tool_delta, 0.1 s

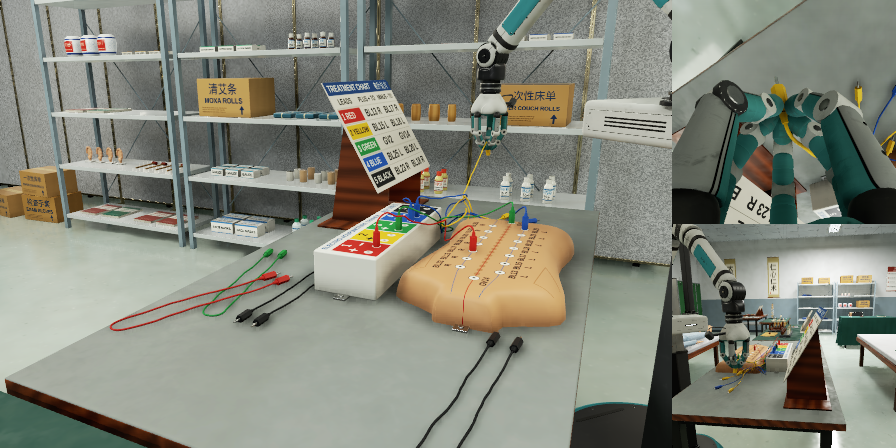R 441 215 1602, 0 100 0, -37 0 -93, 3, tips 0 -15 144, 12 -2 146, 4 6 144, -5 5 144, -9 -4 147. Base. Camera 395, 0 27 96, 100 1 0

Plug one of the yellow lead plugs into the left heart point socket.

R507475483500500500504t500514491i472507479m486480482r515482482l528511477 B500500500
